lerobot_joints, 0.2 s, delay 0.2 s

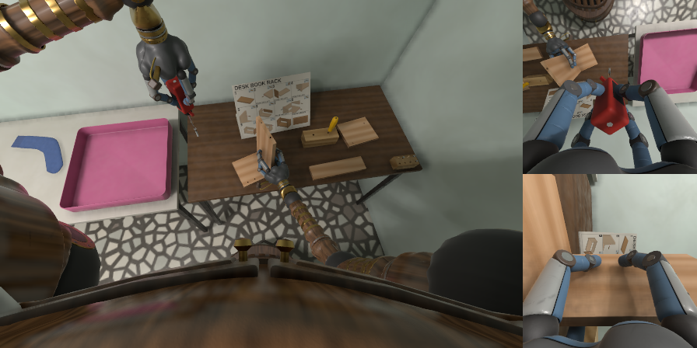R joints -58 -2 39 56 -15 37 58, 664 -4 117, 88 47 1, 33 -63 71, 50, tips 0 -35 179, 35 0 179, 0 35 179, -34 0 178. L joints 57 86 -83 121 89 -99 23, 584 256 585, 1 2 -100, -76 65 0, 34, tips 0 26 179, 27 0 178, 0 -28 179, -28 -1 179. Torso joints 618. Base. Camera 98 4 1080, 42 1 -91, 2 -100 0
{"right_j1.pos": -58.3, "right_j2.pos": -1.5, "right_j3.pos": 39.1, "right_j4.pos": 56.3, "right_j5.pos": -14.8, "right_j6.pos": 36.5, "right_j7.pos": 58.1, "right_grip.pos": 26, "right_thumb_x.pos": 0.0, "right_thumb_y.pos": -34.9, "right_thumb_z.pos": 178.8, "right_index_x.pos": 34.6, "right_index_y.pos": 0.0, "right_index_z.pos": 178.6, "right_middle_x.pos": 0.1, "right_middle_y.pos": 34.6, "right_middle_z.pos": 178.5, "right_ring_x.pos": -34.5, "right_ring_y.pos": 0.0, "right_ring_z.pos": 178.5, "left_j1.pos": 57.4, "left_j2.pos": 85.9, "left_j3.pos": -82.5, "left_j4.pos": 121.1, "left_j5.pos": 88.9, "left_j6.pos": -99.1, "left_j7.pos": 22.8, "left_grip.pos": 18, "left_thumb_x.pos": 0.0, "left_thumb_y.pos": 25.9, "left_thumb_z.pos": 178.9, "left_index_x.pos": 26.6, "left_index_y.pos": -0.2, "left_index_z.pos": 178.0, "left_middle_x.pos": 0.0, "left_middle_y.pos": -28.2, "left_middle_z.pos": 178.6, "left_ring_x.pos": -27.6, "left_ring_y.pos": -0.6, "left_ring_z.pos": 178.6, "t1.pos": 617.9, "forward.pos": 0.0, "left.pos": 0.0, "turn_left.pos": 0.0}

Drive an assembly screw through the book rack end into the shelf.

{"right_j1.pos": -57.2, "right_j2.pos": 0.5, "right_j3.pos": 40.4, "right_j4.pos": 54.6, "right_j5.pos": -18.7, "right_j6.pos": 36.6, "right_j7.pos": 59.9, "right_grip.pos": 26, "right_thumb_x.pos": 0.0, "right_thumb_y.pos": -35.1, "right_thumb_z.pos": 178.8, "right_index_x.pos": 35.1, "right_index_y.pos": 0.0, "right_index_z.pos": 178.7, "right_middle_x.pos": 0.0, "right_middle_y.pos": 34.9, "right_middle_z.pos": 178.7, "right_ring_x.pos": -34.8, "right_ring_y.pos": 0.0, "right_ring_z.pos": 178.6, "left_j1.pos": 57.4, "left_j2.pos": 86.0, "left_j3.pos": -82.4, "left_j4.pos": 121.3, "left_j5.pos": 89.1, "left_j6.pos": -99.2, "left_j7.pos": 22.9, "left_grip.pos": 10, "left_thumb_x.pos": -3.0, "left_thumb_y.pos": -9.2, "left_thumb_z.pos": 155.8, "left_index_x.pos": -16.4, "left_index_y.pos": -0.1, "left_index_z.pos": 147.9, "left_middle_x.pos": -1.1, "left_middle_y.pos": 22.5, "left_middle_z.pos": 139.7, "left_ring_x.pos": 22.4, "left_ring_y.pos": 0.3, "left_ring_z.pos": 139.6, "t1.pos": 618.0, "forward.pos": -0.2, "left.pos": 0.2, "turn_left.pos": 0.0}
